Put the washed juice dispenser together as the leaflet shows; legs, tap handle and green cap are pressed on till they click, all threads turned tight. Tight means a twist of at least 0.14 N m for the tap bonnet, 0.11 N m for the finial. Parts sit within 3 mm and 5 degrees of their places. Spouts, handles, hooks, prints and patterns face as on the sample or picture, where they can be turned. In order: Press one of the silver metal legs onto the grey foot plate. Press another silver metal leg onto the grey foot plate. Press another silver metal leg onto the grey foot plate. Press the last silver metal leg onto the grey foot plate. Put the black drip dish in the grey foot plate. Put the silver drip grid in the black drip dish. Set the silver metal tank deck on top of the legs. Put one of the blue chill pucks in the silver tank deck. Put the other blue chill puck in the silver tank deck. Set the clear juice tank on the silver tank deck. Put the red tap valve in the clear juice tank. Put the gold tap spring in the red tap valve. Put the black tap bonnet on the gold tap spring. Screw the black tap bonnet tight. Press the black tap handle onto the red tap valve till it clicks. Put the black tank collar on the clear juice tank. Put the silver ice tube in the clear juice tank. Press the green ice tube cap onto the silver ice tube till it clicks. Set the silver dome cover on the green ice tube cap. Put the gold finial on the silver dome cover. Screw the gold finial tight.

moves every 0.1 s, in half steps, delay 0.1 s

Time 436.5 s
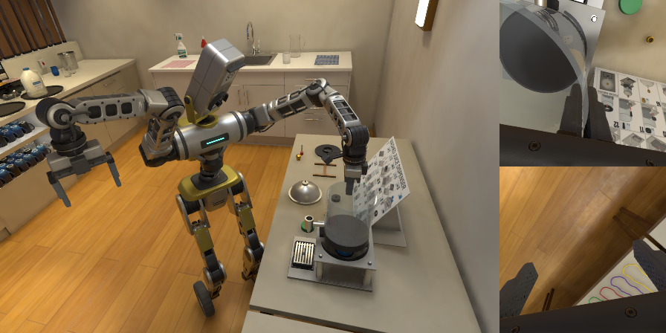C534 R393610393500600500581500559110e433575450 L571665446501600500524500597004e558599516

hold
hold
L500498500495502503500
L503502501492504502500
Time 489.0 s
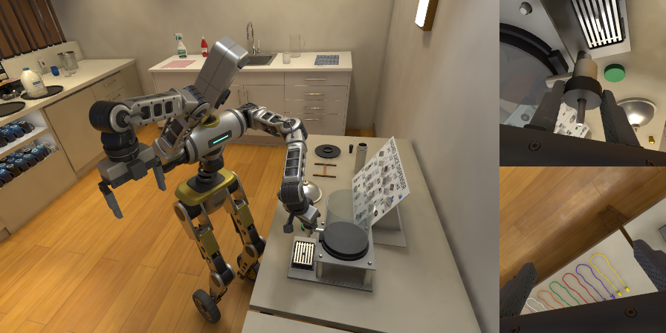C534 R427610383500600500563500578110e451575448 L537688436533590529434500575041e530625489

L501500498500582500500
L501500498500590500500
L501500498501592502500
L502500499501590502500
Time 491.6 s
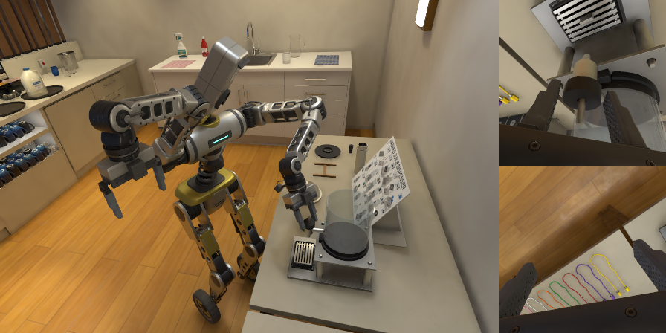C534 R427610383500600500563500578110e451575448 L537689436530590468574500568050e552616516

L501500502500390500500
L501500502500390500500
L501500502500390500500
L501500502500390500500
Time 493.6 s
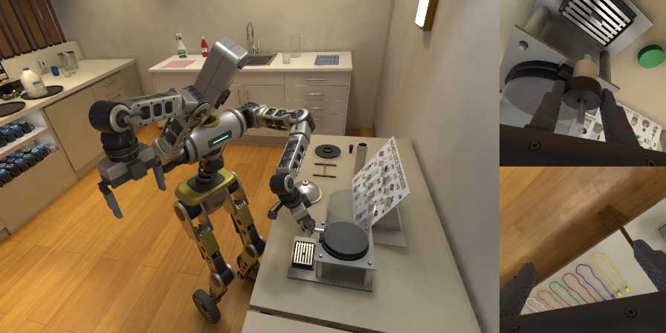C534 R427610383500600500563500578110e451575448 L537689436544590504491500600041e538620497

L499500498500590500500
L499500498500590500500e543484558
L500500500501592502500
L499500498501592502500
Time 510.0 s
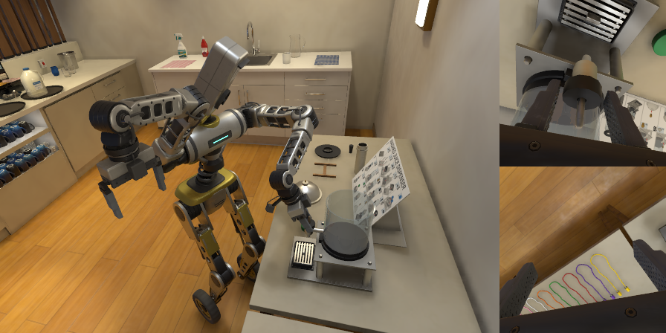C534 R427610383500600500563500578110e451575448 L538689436544590501499500600051e542618501

L499500502499394498500
L500500500499412498500
L500500500500436500487
L500500500498464501500
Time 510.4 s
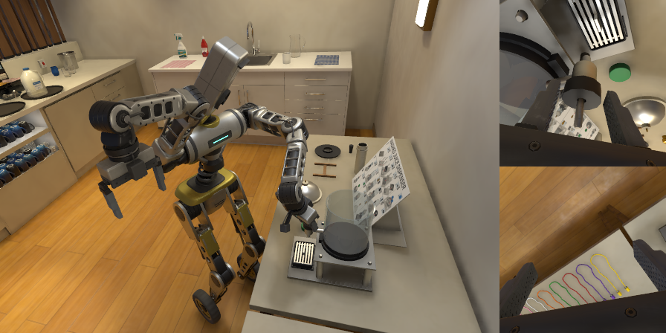C534 R427610383500600500563500578110e451575448 L537689436532590530433499574051e531625490

L502500499
hold
L502500499499504498500
L502500499499522498500
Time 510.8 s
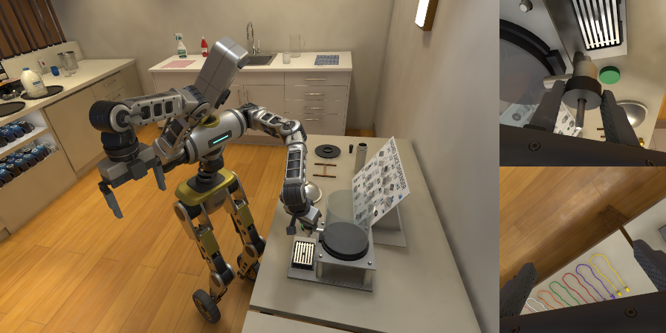C534 R427610383500600500563500578110e451575448 L537689436529590533426499567042e529627489

L501500498499546498500
L503500497500570500500
L503500497498586501500
L501500498498592501500e542462544
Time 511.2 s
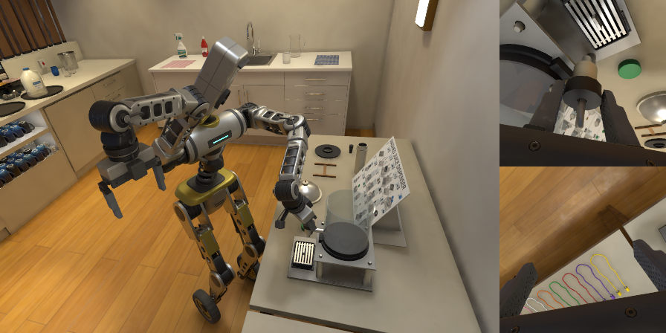C534 R426610383500600500563500578110e451575448 L537689436540590519458499591042e533623492

L501500498500596500500
L503500497500596500500
L501500496500592500500
L501500496500580500500
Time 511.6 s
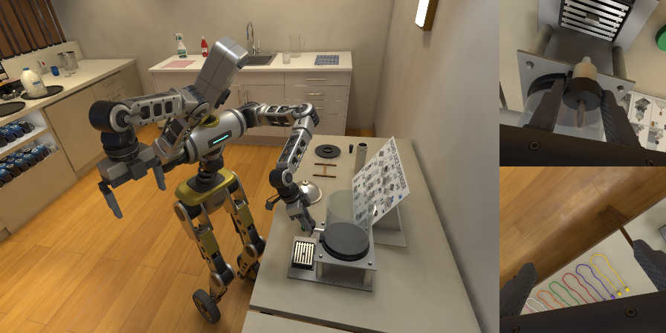C534 R427610383500600500563500578110e451575448 L537689436542590489526500596042e542617502

L501500498500560500506
L501500498500532500500
hold
hold
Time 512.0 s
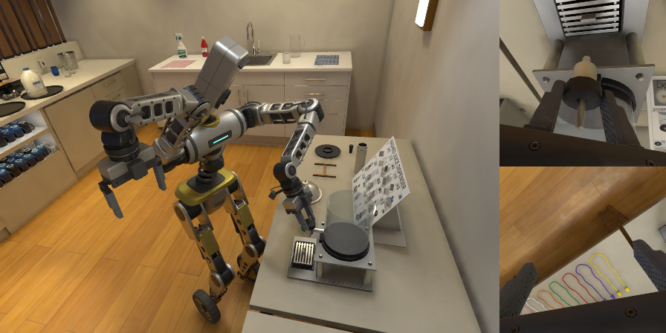C534 R427610383500600500563500578110e451575448 L537689436536590475558500581042e548616510

hold
hold
L498500499500502500511
hold
hold
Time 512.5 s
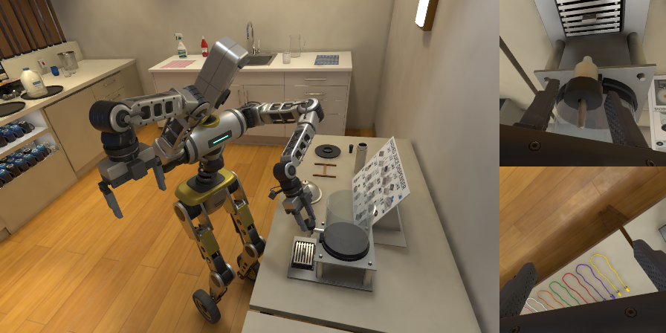C534 R427610383500600500563500578110e451575448 L537689436536590474559500581053e548616510

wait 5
L502502499
hold
hold
hold
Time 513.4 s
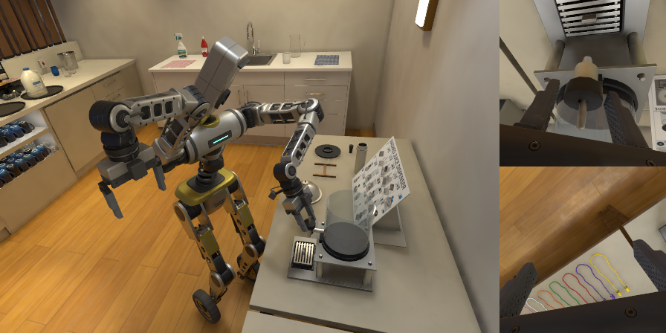C534 R427610383500600500563500578110e451575448 L537690435536590474559500581053e548616510

L497490503
L492478507
L485460513
L480446516
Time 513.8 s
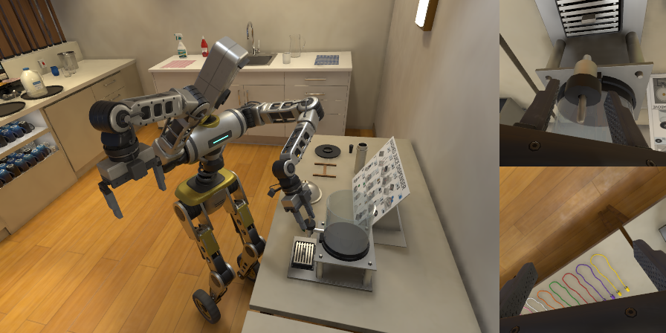C534 R427610383500600500563500578110e451575448 L536686437536590474559500581053e549614511

L480444523501498502500
L489452534501492502500
L511474557503482503500
L530494579504470507500
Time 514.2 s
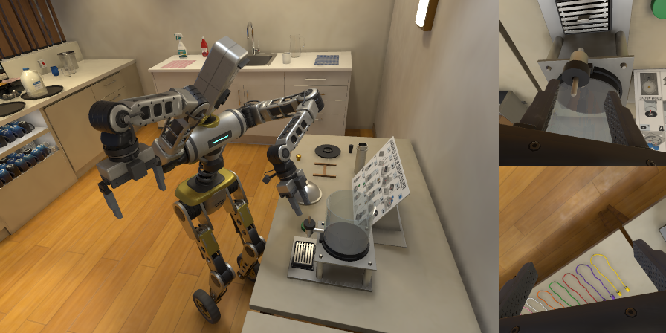C534 R427610383500600500563500578110e451575448 L533675443536590476555500583053e549608515

L541508594505460509500e528494565
L546514603505452509494e528498573
L548516603503446511500e527506575
L547518601504442513500e523510577
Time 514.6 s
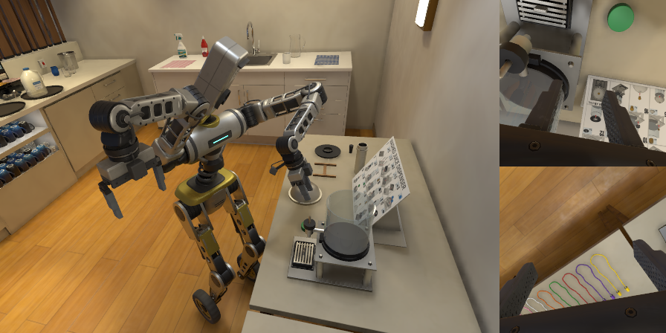C534 R427610383500600500563500578110e451575448 L542677464535593490526501597047e555606529

L545518595502440514500
L542518590500438515500
L538518585498438515500
L537518581498440513500
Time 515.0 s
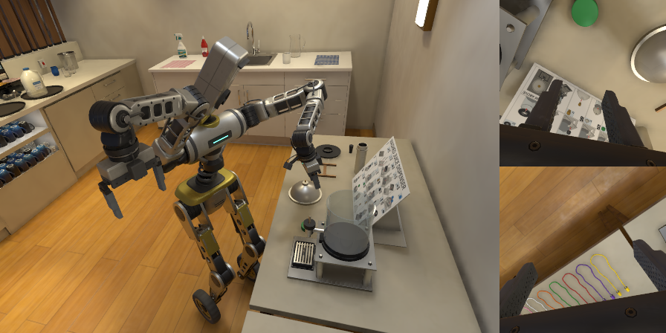C534 R427610383500600500563500578110e451575448 L552681485525597504480501598047e559610547

L535518575496440514500
L534516573493438512500
L534516571493438511500
L533516567493440511500e484524580
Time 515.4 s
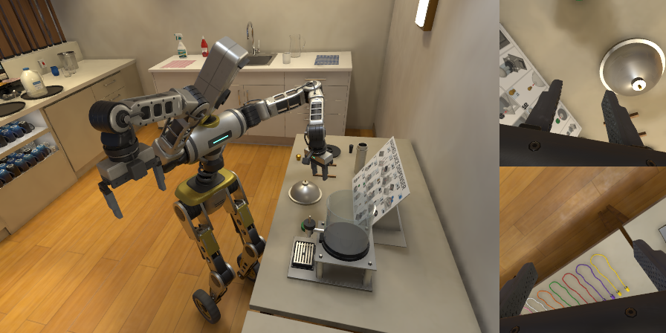C534 R427610383500600500563500578110e451575448 L560685502512599509437500578047e560616565

L534516563490440509500e479526577
L534514563488440508500e473528577
L534514563487438506500e469536576
L533514561487438504500e464538574
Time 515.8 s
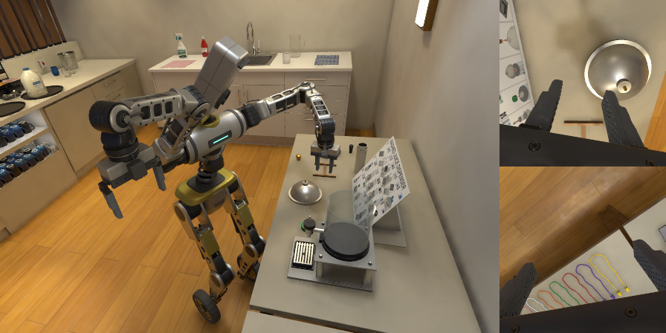C534 R427610383500600500563500578110e451575448 L567688516501600503409500541047e555623583

L535516561489440503500
L534516559488440502500
L535516561485438500500
L537514560487438498500
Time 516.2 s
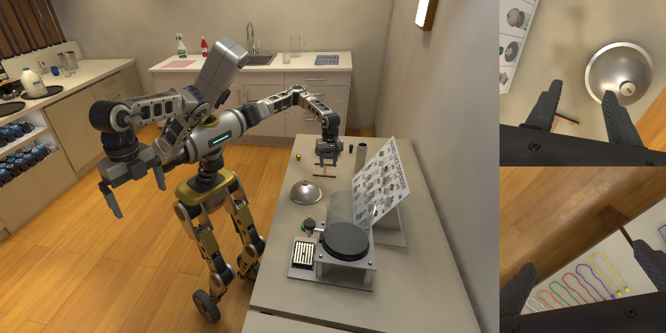C534 R427610383500600500563500578110e451575448 L574692529500600493400500495047e547631597

L539514559486440496500
L539516561488440493500
L540516563489440493500e452538535
L540514563489440491500e456534528
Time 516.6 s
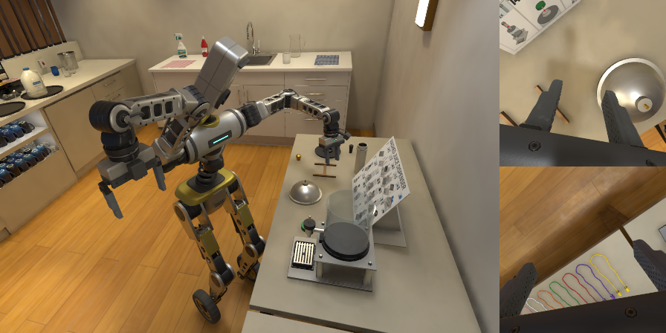C534 R427610383500600500563500578110e451575448 L583695543509598485413500450047e536639608

L540514563489438491500e457526525
L541516567490438488500e459520523
L544516568492440488500e465520517
L544516570494440487500e471518513
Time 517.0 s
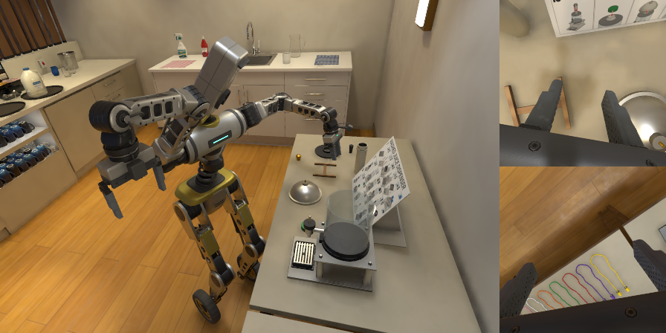C534 R427610383500600500563500578110e451575448 L592698558524596484445500416047e526645614

L545518574496438487500e476516509
L544518579498438486500e483516505
L545518580498438486500
L546520584500438485500
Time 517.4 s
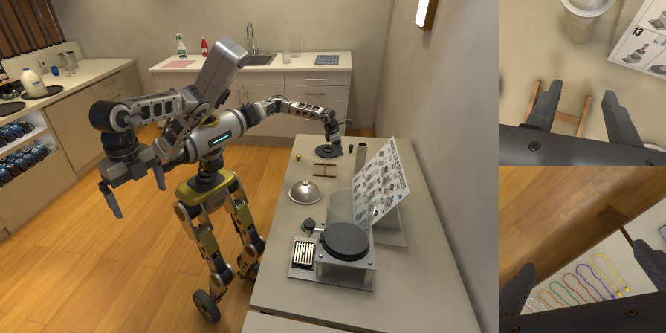C534 R427610383500600500563500578110e451575448 L602702574538592496489500401047e521649616

L549520588502440485500e505502496
L550522591504440484500e514504492
L550524596506440486500
L551526600507444488500e541470484
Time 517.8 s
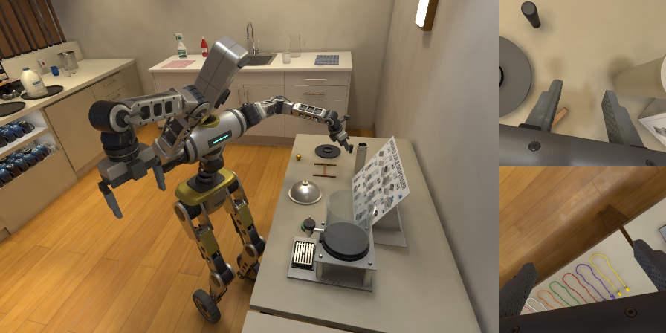C534 R427610383500600500563500578110e451575448 L613707594545587517535500406047e522649615

L549526594505452490500e552448478
L544526585506460492500e563446466
L537524568505470494500e559458461
L530522552503478497500
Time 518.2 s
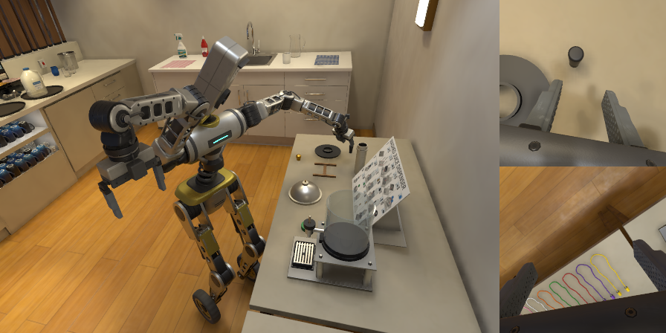C534 R427610383500600500563500578110e451575448 L623713614542583536565500424047e533641610

L518520532503486497500
L511512516501492498500
L504506507
L502502501
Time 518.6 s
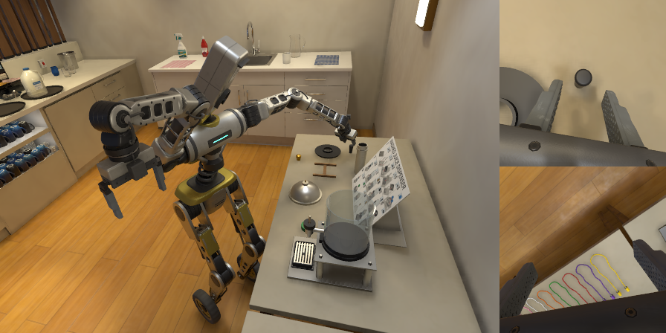C534 R427610383500600500563500578110e452575448 L627716620540582541572500430047e542636603

hold
hold
L503506503
L507514508
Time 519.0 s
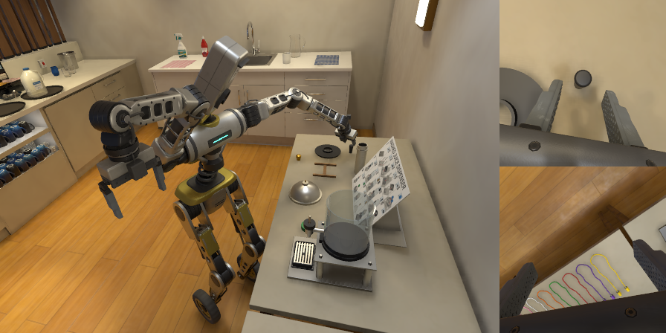C534 R427610383500600500563500578110e452575448 L627717620540582541572500430047e542636603

L512526513
L518534518
L520536517e535524450
L517534516
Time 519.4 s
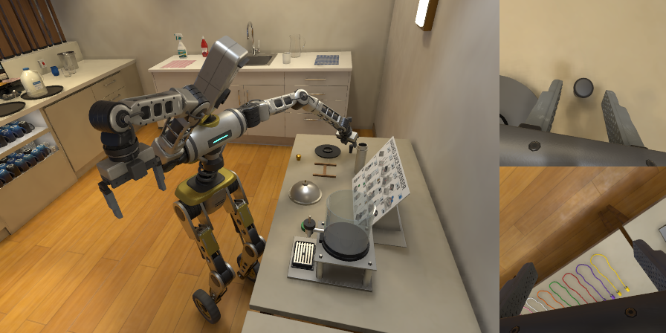C534 R427610383500600500563500578110e452575448 L630723624540582541572500430047e548635595

L510526512
L506516507
L503508503
hold
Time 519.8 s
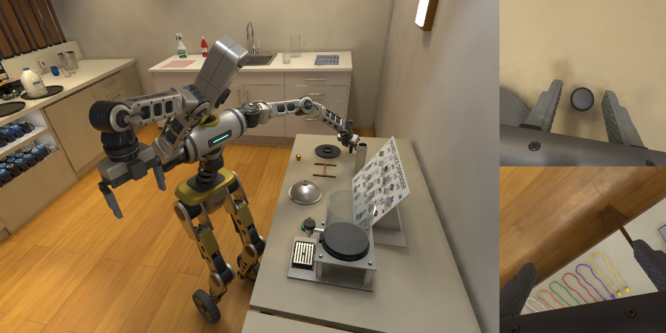C534 R427610383500600500563500578110e452575448 L632728626540582541572500430047e552642588

hold
L500500500502500499460
L500500500502500499460
L500500500500500500465
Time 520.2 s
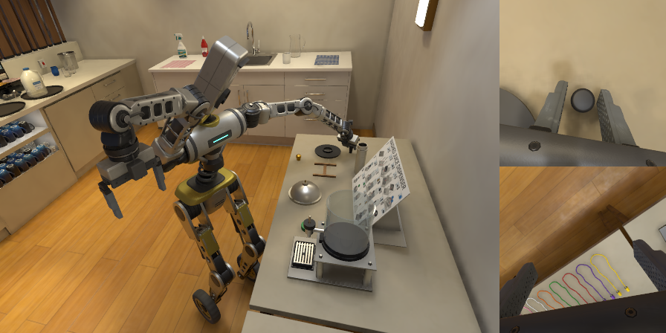C534 R427610383500600500563500578110e452575448 L632728626540582541572500430023e553642588

hold
hold
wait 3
L498498501
hold
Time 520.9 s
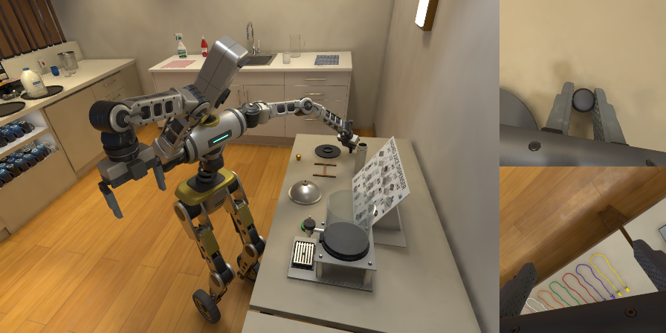C534 R427610383500600500563500578110e452575448 L632728626540582541572500430022e553642588

hold
hold
L500492500
L500478500
